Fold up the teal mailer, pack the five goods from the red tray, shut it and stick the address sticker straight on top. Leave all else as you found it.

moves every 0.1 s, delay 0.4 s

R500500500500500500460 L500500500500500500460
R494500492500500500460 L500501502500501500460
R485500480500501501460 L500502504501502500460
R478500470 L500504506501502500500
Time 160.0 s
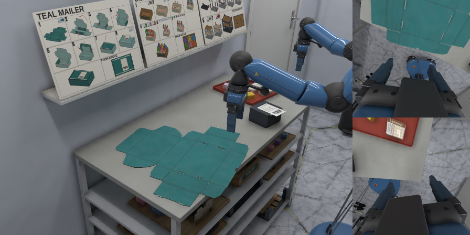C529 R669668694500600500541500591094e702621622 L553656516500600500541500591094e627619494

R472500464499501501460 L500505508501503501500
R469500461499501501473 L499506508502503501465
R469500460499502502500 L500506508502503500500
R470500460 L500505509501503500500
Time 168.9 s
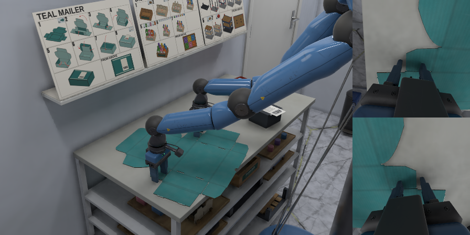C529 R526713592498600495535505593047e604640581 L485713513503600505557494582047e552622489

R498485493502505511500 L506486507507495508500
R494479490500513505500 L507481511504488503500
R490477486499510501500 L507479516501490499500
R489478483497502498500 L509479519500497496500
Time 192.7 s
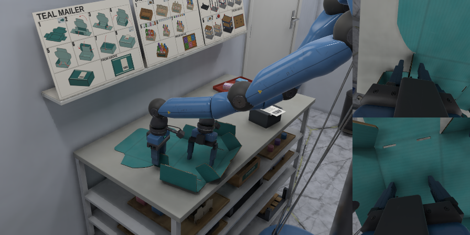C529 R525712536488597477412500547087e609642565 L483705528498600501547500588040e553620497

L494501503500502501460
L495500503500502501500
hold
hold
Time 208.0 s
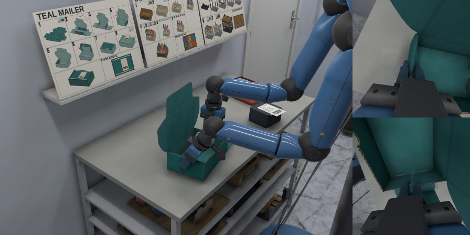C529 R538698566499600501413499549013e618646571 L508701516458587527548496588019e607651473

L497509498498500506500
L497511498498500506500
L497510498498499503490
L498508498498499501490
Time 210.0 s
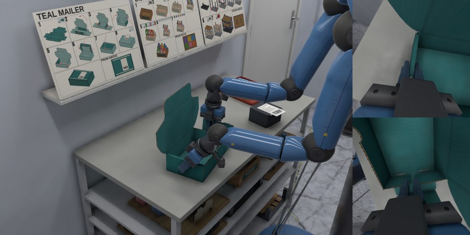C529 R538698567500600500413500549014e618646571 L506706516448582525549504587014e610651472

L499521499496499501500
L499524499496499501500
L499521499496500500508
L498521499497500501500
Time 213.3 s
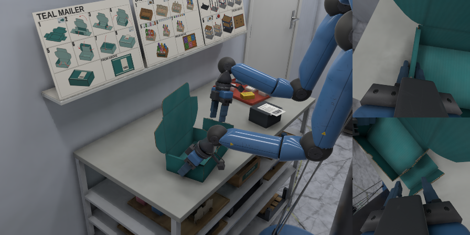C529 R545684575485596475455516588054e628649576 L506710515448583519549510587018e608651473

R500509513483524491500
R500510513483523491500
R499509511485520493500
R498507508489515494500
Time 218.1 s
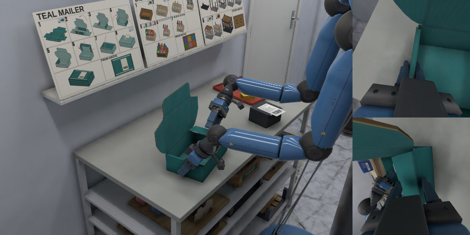C529 R536691564457570443535571561054e637651576 L506710515449584519549510587018e608651473

R493509499517504499496
R494510499517504499500
R494513499518503499492
R494515500518503499500
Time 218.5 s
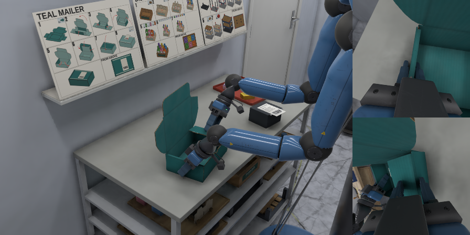C529 R535694565455583466543553573045e639651574 L506710515449584519549510587018e608651473

R494516499515502500490
R494515499512501500500
R493516498509500500494
R493515499509500500500
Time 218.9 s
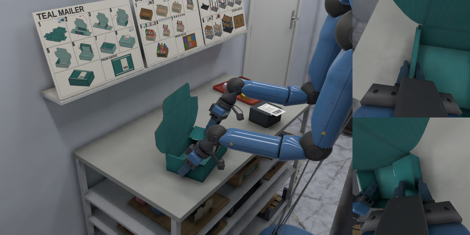C529 R535696566456589494548530583035e639651572 L506710515449584519549510587018e608651473

R493516500509500500492 L497520501
R494517501508500501490
R495520503508500502494
R496522505509501502500
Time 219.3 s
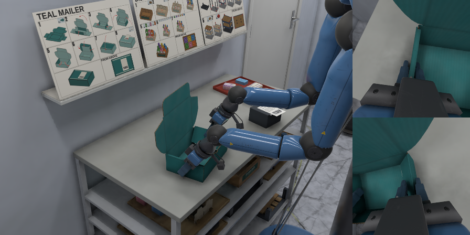C529 R535700567456588515550511586024e638651571 L506710515449584519549510587018e607651473

R496519505508501500481 L497521501
R497515504
R497511503
hold
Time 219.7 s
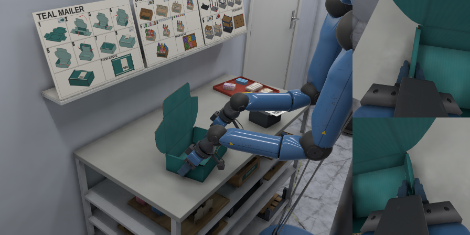C529 R535703568453584526549500587020e639651570 L506710515449584519549510587018e607651473

hold
hold
hold
R496509502502501498508
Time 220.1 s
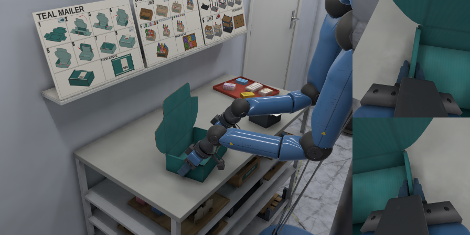C529 R535705569451582531549497587015e639651570 L506710515449584519549510587018e607651473

R497514502503502498500
R497520503504502497500
R497524504505502497500
R497522504504502497508
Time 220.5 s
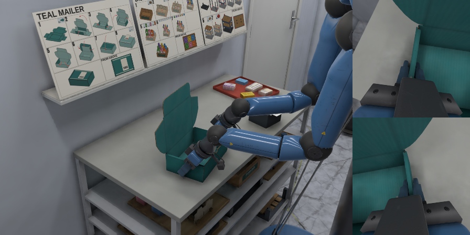C529 R535705569451582530549497587014e639651570 L506710515449584519549510587018e607651473

R497522504504502497500
R496522504504502499508
R496520504504501500500
R496520504
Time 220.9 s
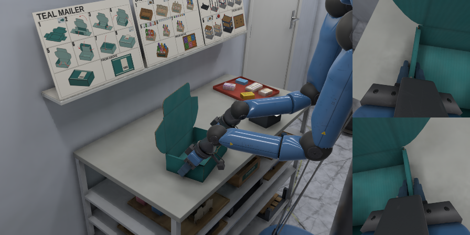C529 R535708569452582533549494587016e638651570 L506710515449584519549510587018e607651473

hold
R495520505
R495520505
hold
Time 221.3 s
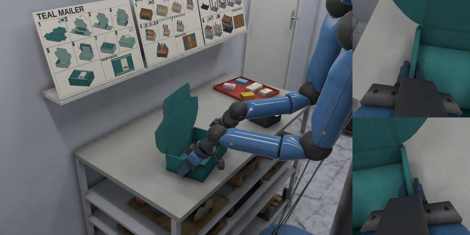C529 R535710569456583534550491586017e636650569 L506710515449584519549510587018e607651474

L497522501
hold
hold
R495520504504501502517 L497522501502500503516
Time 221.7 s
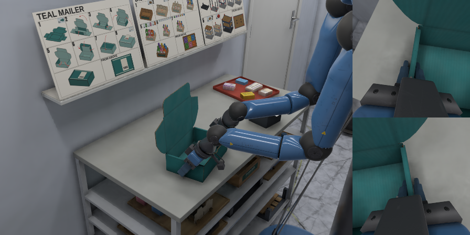C529 R535710569456583534550491586017e636650569 L506710515449584519549510587018e607651474

hold
hold
hold
R495520505
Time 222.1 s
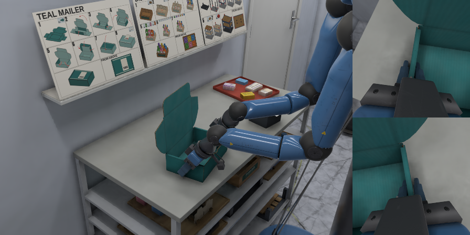C529 R535710569457583534550491586017e636650569 L506710515449584519549510587018e607651474

hold
R495512504503502503500 L497514501503500502500
R495497503499502504500 L496500502507500500500
R497479501497501504500 L497484502507500499500
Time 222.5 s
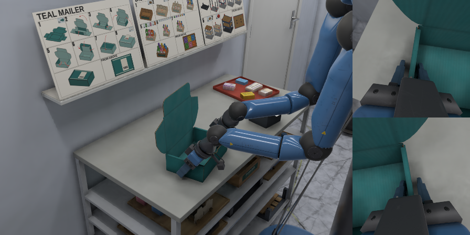C529 R535710569457584533550491586034e636650569 L506710515449584519549510587034e607651474

R501463498496501501500 L499467500505500498500
R509457498496501497500 L505458497501500495500
R515459502496501494500 L509457494498500493500
R519467511496500493500 L510461489496500493500
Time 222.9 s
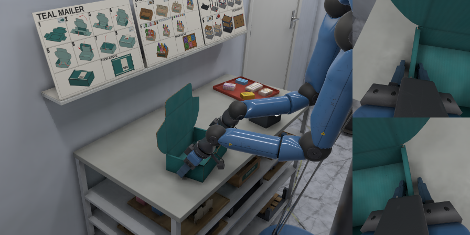C529 R535709569456584531550494586034e638651570 L506710516451585522549505587034e608651473

R523479523497500495500 L508467481496500493500
R527487530498500496500 L506472478496500493500
R529488532499500497500 L506478480497500495500
R530487533499500497500 L505485486498500497500
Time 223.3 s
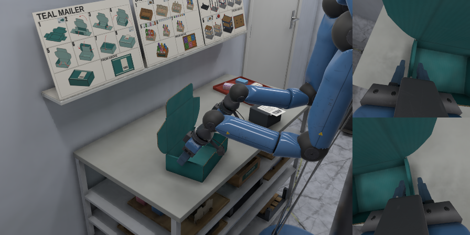C529 R538691569460588526551498586034e639651570 L507693515458588524549500587034e606651473

R531487532499500497500 L503494493
R528489529499501498500 L501499498
R522492524499501498500 L500501500
R514495516500500498500
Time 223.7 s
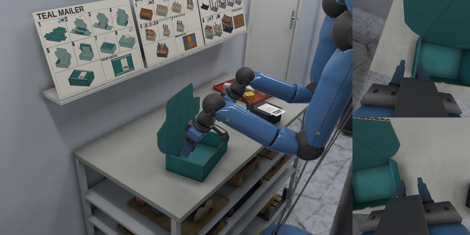C529 R549683581465591522551498586034e647651572 L510680506466592519550500587034e603651473

R506498506
hold
hold
hold
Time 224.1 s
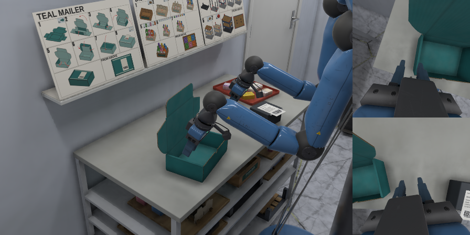C529 R561677594468593520551499586034e654651572 L511678504467593519550500587034e603650473

hold
hold
L501499499
R501501501 L502499498
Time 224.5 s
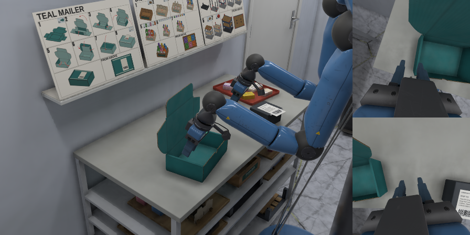C529 R563677595469593521551498586034e654651572 L511678505467593519550500587034e603650473

L502499499
hold
hold
R500499500 L500500500
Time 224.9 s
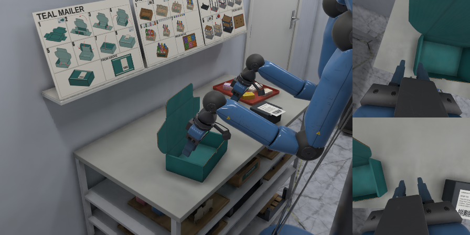C529 R563677595469593521551498586034e654651572 L511678504467593518550500587034e603650473

R500497500 L500496500
R500495500 L500493500
R500496500 L500495500
hold
hold
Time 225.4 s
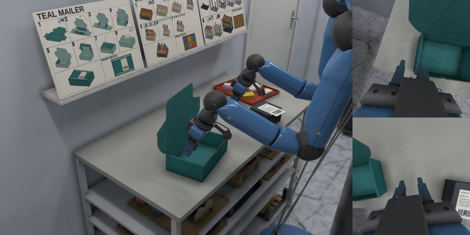C529 R563677596469593521551498586034e655651572 L512678504467593519550500587034e603650473

hold
B499498504
B495492515
B490484530
B486476544
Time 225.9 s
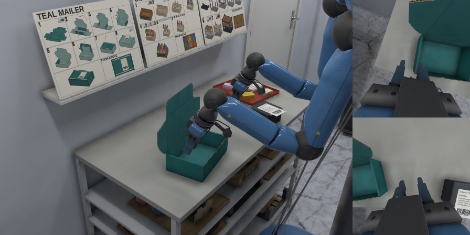C529 R563675596469593521551498586034e654651572 L512676504467593519550500587034e602650473

B483470556
B481466563
R501500501 B480464567
B480465566
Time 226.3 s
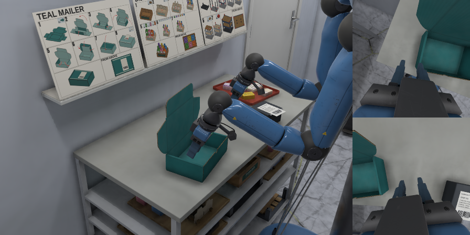C529 R561676593468593519545497589034e654651574 L516676498467593516544500590034e608650474

B482468562
B485472553
B488478541
B492486526
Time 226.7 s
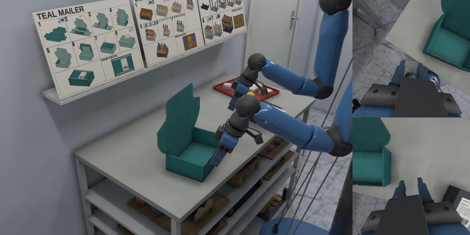C529 R561675587465593512526498596034e655651586 L536675485464593509525500597034e628650478

B497495511
hold
hold
hold
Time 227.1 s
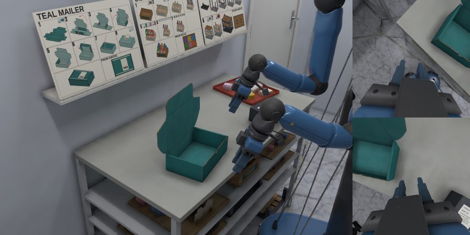C529 R561675582463593506512498599034e653651596 L550675478463593504510500599034e645650485

hold
hold
hold
hold
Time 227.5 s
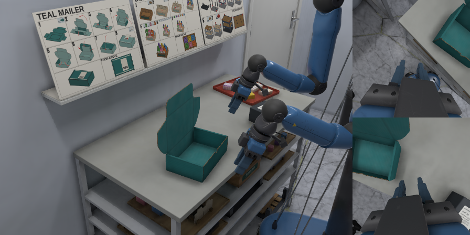C529 R560675580463593506511497599034e653651597 L551676476463593504509500600034e646650486

hold
hold
hold
R500504501e500504500 L500504501e500504500
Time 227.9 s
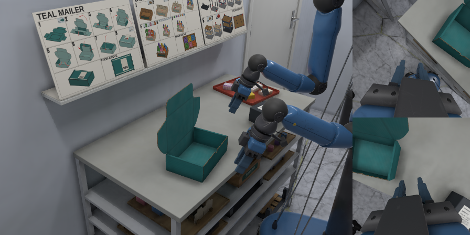C529 R560675581463593506511498599034e653651597 L551676477463593503510500600034e646650486

R500510501e500510500 L501510501e500510500
R501512500e500513500 L501512500e500513500
R500508499e500509500 L500508499e499509500
hold
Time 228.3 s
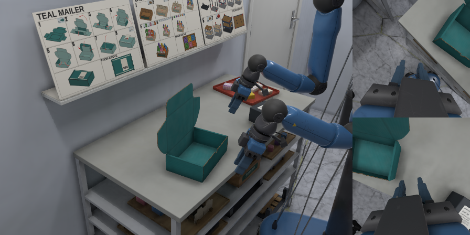C529 R560676581463593506511498599034e653651597 L551676477463593504510500600034e646650486

R500500500
hold
hold
hold
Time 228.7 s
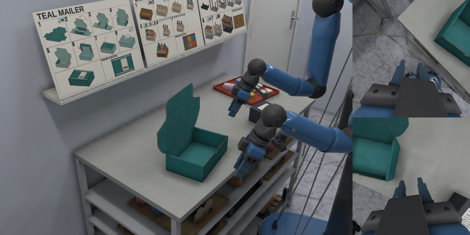C529 R560680581463593506511498599034e653656597 L551680477463593503510500600034e647655486

R506501515500497499500 L487499504500503500500
R513502531500494499500 L475498507500506499500
R517503542500493499500 L471497507500507499500
R519504547501492498500 L471497507500506500500
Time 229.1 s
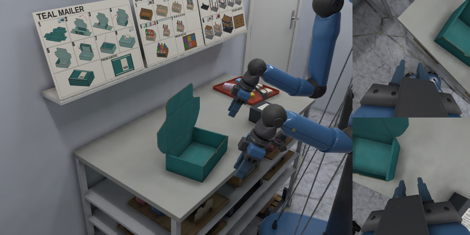C529 R560680581463593506511498599034e653656597 L551680477463593503510500600034e647655486

R520504549501491498500 L472497507500506500500
R521504550501491498500 L472497507499507500500
R521504550501491497500 L471497507499507500500
R519504548500491497500 L471497507500506500500
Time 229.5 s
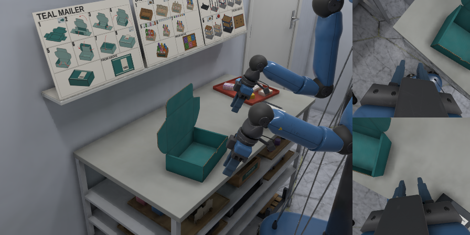C529 R566681596465594503502498600034e660655596 L540679479464593507518500598034e638653485

R513503534500494498500 L472497507500506499500
R506502515501497499500 L474497507500506499500
L484498504500504500500
hold
